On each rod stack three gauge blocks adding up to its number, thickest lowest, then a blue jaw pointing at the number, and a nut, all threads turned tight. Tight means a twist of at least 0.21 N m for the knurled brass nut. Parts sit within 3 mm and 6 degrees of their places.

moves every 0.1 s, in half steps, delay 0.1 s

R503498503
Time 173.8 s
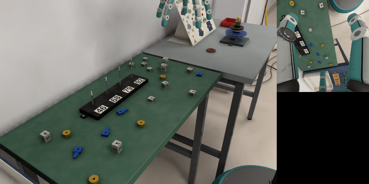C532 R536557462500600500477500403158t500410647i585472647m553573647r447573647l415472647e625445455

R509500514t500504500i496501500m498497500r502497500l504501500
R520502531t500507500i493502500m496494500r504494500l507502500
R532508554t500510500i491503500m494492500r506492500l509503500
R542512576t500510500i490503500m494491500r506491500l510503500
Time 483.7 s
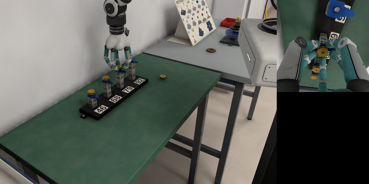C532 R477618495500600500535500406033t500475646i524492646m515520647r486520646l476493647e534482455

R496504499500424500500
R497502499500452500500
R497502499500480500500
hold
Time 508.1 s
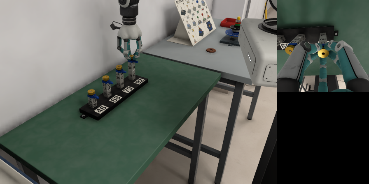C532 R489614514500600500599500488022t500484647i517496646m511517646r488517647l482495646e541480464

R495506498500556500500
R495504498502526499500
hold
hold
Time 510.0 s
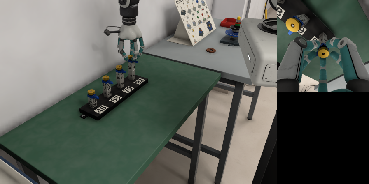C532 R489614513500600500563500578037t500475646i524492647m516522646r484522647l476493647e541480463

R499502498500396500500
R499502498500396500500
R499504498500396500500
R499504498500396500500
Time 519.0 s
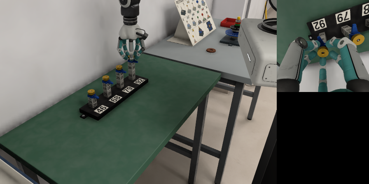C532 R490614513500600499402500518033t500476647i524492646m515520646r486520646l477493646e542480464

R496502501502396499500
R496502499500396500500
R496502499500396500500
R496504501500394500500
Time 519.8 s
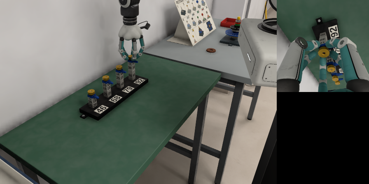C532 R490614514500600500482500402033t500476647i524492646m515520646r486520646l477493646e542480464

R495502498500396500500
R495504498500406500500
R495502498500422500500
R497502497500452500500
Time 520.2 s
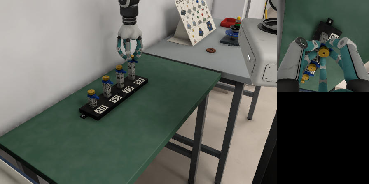C532 R489614514500600500552500414033t500476647i524492646m515520646r486520646l477493646e541480464

R497502499502480499500
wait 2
Rt500501500l501500500
Rt500504500i497501500m498497500r502497500l504501500
R497504497500502500500t500505500i496502500m497497500r503496500l505501500
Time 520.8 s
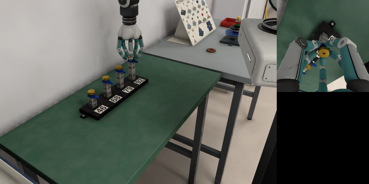C532 R489614514500600500564500423033t500476647i524492646m515520646r486520646l477493647e541480464

Rt500505500m497497500
R497504499499502498500t500505500i496502500m500501500r500500499l505502500
R496502499499506498500t500505500i496501500r499501500l505502500
R496504499500528500500t500505500i495501500l505502500
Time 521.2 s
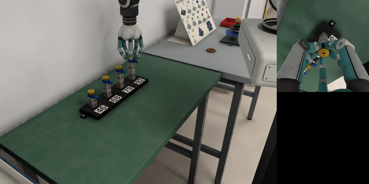C532 R489614514500600500563500423027t500481647i520494647m514518647r487518647l481494647e541480464

R497504499500554500500t500502498i497501498m497496498r503496498l504501498
R501504497500580500500t500506496i491503494m492489494r507491495l509502494
R501504497500598500500t500510493i485506490m488484490r511486491l515504490
R501502497500604500500t500512493i483507490m487484490r511486491l518505489
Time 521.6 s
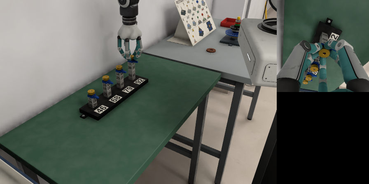C532 R489614514500600500531500405025t500484646i518493646m514518646r487517646l483495647e541480464

R501502496499604498500i484508490m488485490
R499500496499604498500l517505490
R498500494500604500500r511488492
R498500494500606500500l516506490
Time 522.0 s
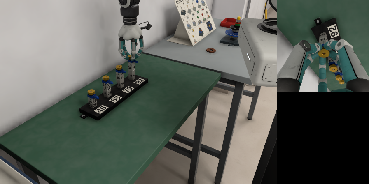C532 R490614514500600500455500411023t500484646i517493646m513518646r487516646l484494646e542480464

R498500494500606500500
R495500493499604498500
R495500493499604498500i485508491r512489492
R494500494500606500500
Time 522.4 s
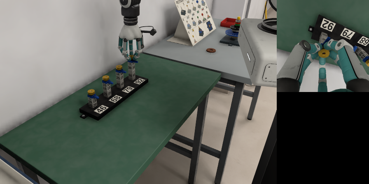C532 R490614514500600500405500469023t500484646i517493646m513518646r487516646l484494646e542480464

R494500494500606500500
R494500494500604500500m490484491r513489492l517506490
R492500495500604500500
R492500495500604500500
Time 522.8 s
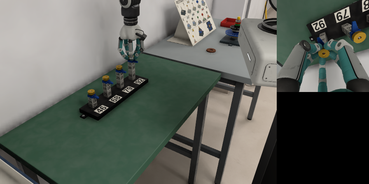C532 R490615513500600500411500545023t500484646i517494646m513518646r487516646l484494646e542480463

R490500497500604500500
R490500497500606500500
R490500497500606500500
R491500499500604500500
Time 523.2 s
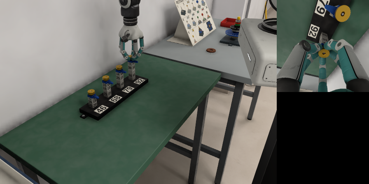C532 R490614513500600500469500595023t500484646i517493646m514517646r487516646l484495646e541480463

R489500500500604500500
R490500502500606500500t500511494i485509490m489485490l517504490
R492500501500606500500
R492500503502604499500
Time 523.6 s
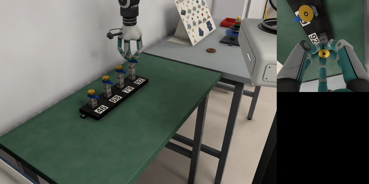C532 R489615513500600500545500589023t500484646i517493646m514517646r488517646l484495646e541480463

R492500503502604499500
R494500502501604502500
R495500504501606502500
R497500503500604500500
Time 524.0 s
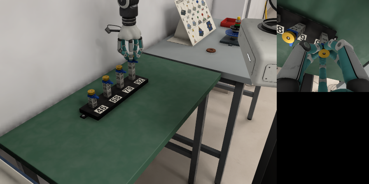C532 R489615513500600500595500531023t500485646i517494646m513517646r488516646l484494646e541480463

R497500503500592500500
R498500501502578499500
R498500501502550499500
R498500501500520500500
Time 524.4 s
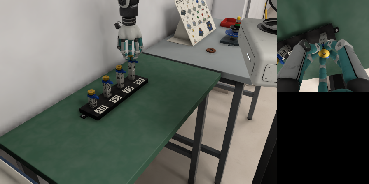C532 R489615514500600500593500463023t500484646i517494646m513517646r487516646l484494646e541480464

hold
hold
Rt500507497i490507494m493489494r509492495l511503494
Rt500502499i497502499m498497499r502498499l503501499
Rt500499500i501500500m500501500r500501500l499500500
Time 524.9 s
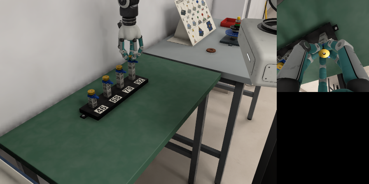C532 R489615514500600500589500455023t500484646i518494646m514518646r487517646l484494646e541480464

R497500499500492500500r500501500
R497502499500470500500t500499499i501500499m501500499r500501499l500500499
R497502497502444499500m501500499l500500499
R497504497502420499500t500496499i503499499m503502499r499503499l497499499
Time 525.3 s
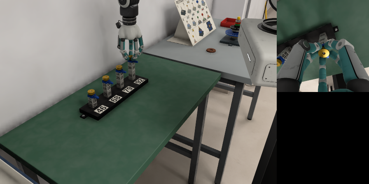C532 R489614514499600500595501469027t500482646i519493646m514519647r485518647l482493647e541480464

R497504497499404498500t500496500i503499500m503504500r499503499l496499499
R499504496499396498500m502503500r498504499
R498504494500394500500t500498501m500501501r499501501l497499501
R498502494500396500500t500497501i501500501m499499501r500500501
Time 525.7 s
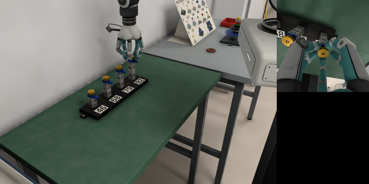C532 R489614514500600500592500539035t500479646i521492645m517522646r484521645l479492646e541480463

R497502497500396500500i502500501m498498500r501498501l498500501
R497504497500394500500m498498500
R499504496500394500500t500499500r501499500
R499504498500396500500
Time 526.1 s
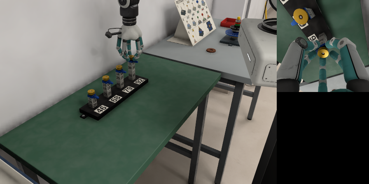C532 R489614513500600500537500593034t500476647i523492646m515520647r485520647l477492647e541480463

R499502498500396500500
R499504498500396500500
R499504498500396500500
R500504500502394499500
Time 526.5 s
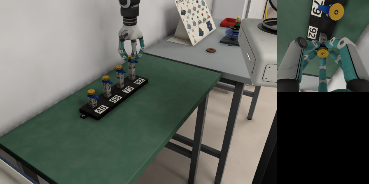C532 R490615513499600500461500592034t500476646i523492646m515520647r485520647l477492647e541480463

R500502500502394499500
R497502499499396498500
R497502499499396498500
R498504501500396500500
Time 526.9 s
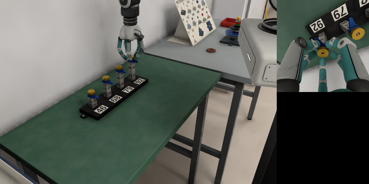C532 R490614513500600500407500537034t500476646i523492646m515520647r485520647l477492647e542480463

R498502501500396500500
R496502501500394500500
R496502499502394499500
R496504499502396499500
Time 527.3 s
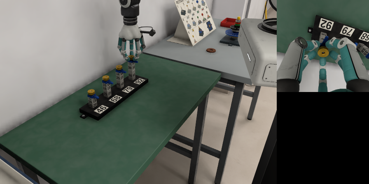C532 R490614514500600499408500460034t500476646i523492646m515520647r485520647l477492647e542480464

R496504499500396500500
R496504499500396500500
R496502499500394500500
R495502498500394500500
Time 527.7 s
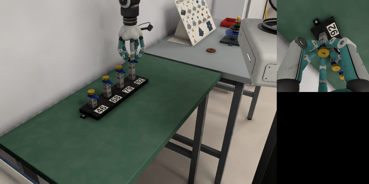C532 R490615514500600500463500407034t500476646i523492646m515520647r485520647l477492647e541480464

R495502498500396500500
R495504498502396499500
R495504498502406499500
R495502498500424500500
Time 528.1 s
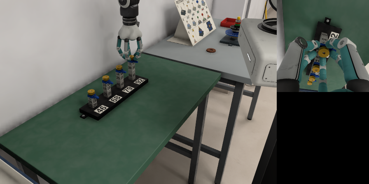C532 R489615514500600500539500408034t500476646i523492646m515520647r485520647l477492647e541480464

R496502499500452500500
R497502499500480500500
hold
hold
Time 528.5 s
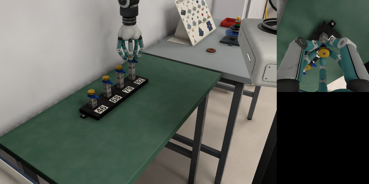C532 R489614514500600500564500423034t500476646i523492646m515520647r485520647l477492647e541480464

Rm499499500l501500500
Rt500504500i497501500m497496500r503497500l504502500
Rt500505500i496501500r503496500l505502500
R497504499500502500500m498498500r503496500l505502500
Rt500505500i496501500m500500499r500499500l505502500
R496504499500506500500t500505500i496501500l505502499
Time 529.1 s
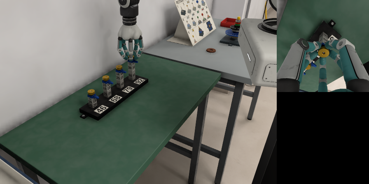C532 R489614514500600500563500423027t500480646i520493646m513518647r487518647l481494647e541480464

R497504499499528498500t500505500i496502500l501500499
R497504499499554498500t500501500i499501499m498498499r502498499l502500499
R499504498500580500500t500504497i493503496m493492496r507492495l509502496
R501502497502598499500t500509494i486505492m489486492r511486491l516504492
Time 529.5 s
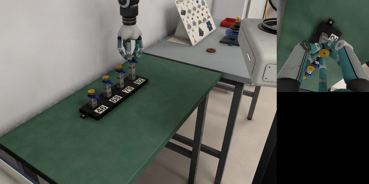C532 R489614514500600500546500411026t500483647i518494647m514519647r486519647l482495647e541481464

R501502497499604498500t500512492i482507489m487484489r512483489l519506489
R499502496500604500500t500512493i483507490m488485490r512485490
R499502496500604500500
R499502496499604498500t500511494i484508490
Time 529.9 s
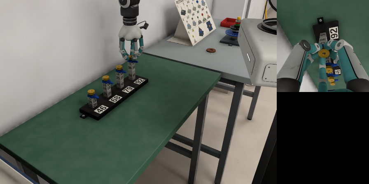C532 R490615514500600500473500404023t500484646i517493646m513517646r487516646l484495646e542480464

R498502494499606498500
R498502494500606500500
R498500494500606500500
R496500495500604500500
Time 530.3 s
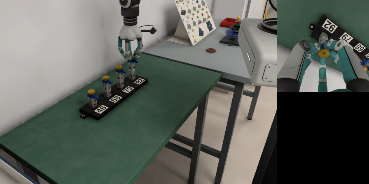C532 R490615514500600500413500451023t500484646i517493646m513517646r487516646l484494646e542480464

R495502493500604500500
R494500494500606500500
R494500494500606500500
R492502495500604500500
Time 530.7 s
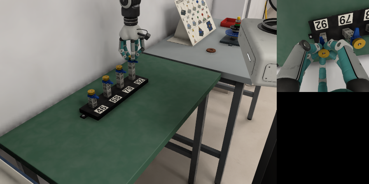C532 R490615514500600500404500527023t500484646i517493646m513517646r487516646l484494646e542480463

R492500496500604500500
R492500496500604500500
R490500497500606500500
R491500499500606500500
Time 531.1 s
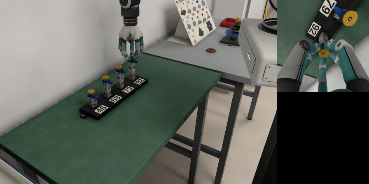C532 R490615513500600500451500587023t500484646i517493646m513517646r487516646l484495646e541480463

R491500499500604500500i484509490r513487490l517507489
R491500499501604502500
R492500501501606502500
R492500501500606500500
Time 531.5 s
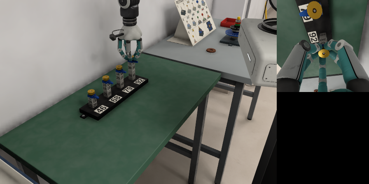C532 R490615513500600500527500596023t500484646i517494646m513517646r487516646l484495646e541480463

R492500503500604500500
R494500502500604500500
R494500502500606500500
R497500503502606499500
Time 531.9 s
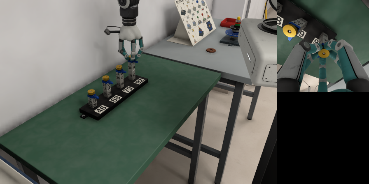C532 R489615513500600500587500549023t500484646i517494646m513517646r487516646l484495646e541480463

R497500503502604499500
R496500501500592500500
R498500501500578500500
R498500501502550499500
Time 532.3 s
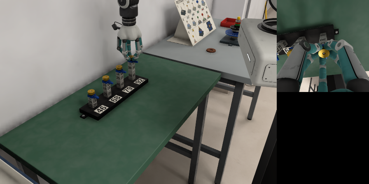C532 R489615514500600500597500476023t500484646i517494646m513517646r487517646l484495646e541481464

R498500501502520499500
hold
hold
R497500499500498500500t500507496i489506494m492490494r509491494l511504494
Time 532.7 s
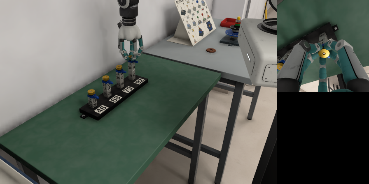C532 R489615514500600500589500455023t500484646i517494646m513518646r487517646l484495646e541481464

Rt500502499i497502499m498498499r502498499l503501499
Rt500499500i501500500m500501500r500501500l499500500
R497500499500494500500
R497502499500468500500t500499499i501500499m500500499r500500499l500500499
R499502496500440500500m501500499r500500499l500500499
R499502496500416500500t500496500i503499500m503502499r499502499l497499499
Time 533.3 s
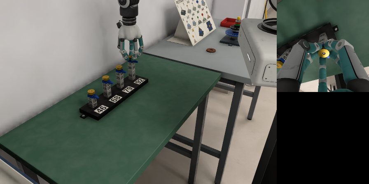C532 R489614514500600500593500464027t500483646i519493646m514520647r485518647l482494647e541480464

R497504497502402499500t500496500i504499500m503503500r499503499l496499499
R497504497501396497500m502502500
R498504494499394498500t500498500i502499500m500500501r499502500l498500500
R498504494500392500500t500498501r500500501l498500501
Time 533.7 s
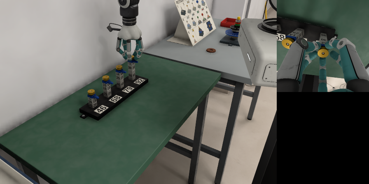C532 R489614514500600501595500532033t500479645i522493646m516522646r485521646l479493646e541480463

R499502496500392500500t500497501i501500501m498498500r501499501
R499502496500394500500
R499502496500394500500m499499500l499499500
R499504498500394500500
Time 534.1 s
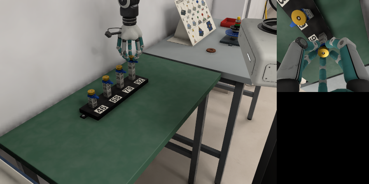C532 R489614513500600500543500590034t500476646i523492647m515520647r485521647l477493647e541480463

R499504498499394498500
R499504498499396498500
R497502499500398500500
R498502501500398500500
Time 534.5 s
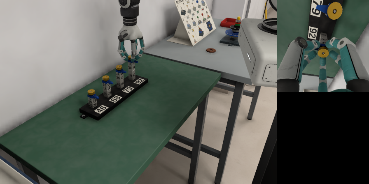C532 R490615513500600500466500594034t500475646i523492647m515520647r485520647l476492646e541480463

R500502500500398500500
R500504500500396500500
R498504501502394499500
R497502499502392499500
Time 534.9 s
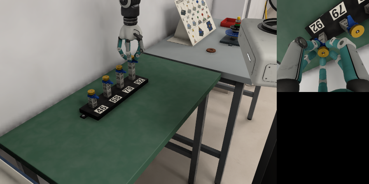C532 R490614513500600499410500544034t500475646i523492647m515520647r485520647l476492646e542480464

R497502499500392500500
R496502499500394500500
R496504501500394500500
R496504499502392499500
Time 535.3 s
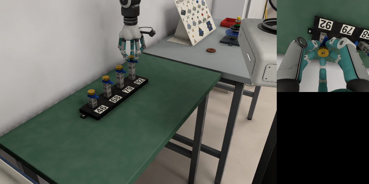C532 R490614514499600500406499466034t500475646i523492647m515520647r485520647l476492646e542480464

R496504499502394499500
R496502499499406498500
R496502499499422498500
R496502499500452500500
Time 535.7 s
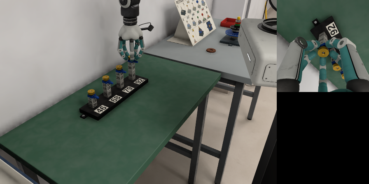C532 R490614514500600500456500410034t500475646i523492647m515520647r485520647l476492646e541480464

R497502499500482500500
hold
R497504497
hold
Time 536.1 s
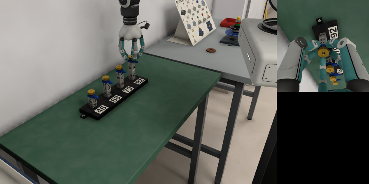C532 R490614514500600500477500403034t500475646i523492647m515520647r485520647l476492646e542480464

hold
R497502499t500502500i497501500m498498500r502497500l502501500
Rt500505500i495502500m497496500r503496500l504502500
Ri495502500m496496500r503496500l504502500
Rt500505500i495502500m498498500r504495500l505502500
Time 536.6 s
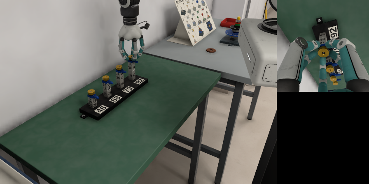C532 R490614514500600500476500403030t500477646i522493647m514519647r486518647l478493647e541480464

Rt500505500i494502500m500500499r501500499l505501500
R496504499502506499500t500505500i499500499m500500499r500500499l505501500
R497504499502528499500t500503498i493502496m495493496r505493496l506502497
R497504497500554500500t500510494i482505489m487483490r513482489l516505490
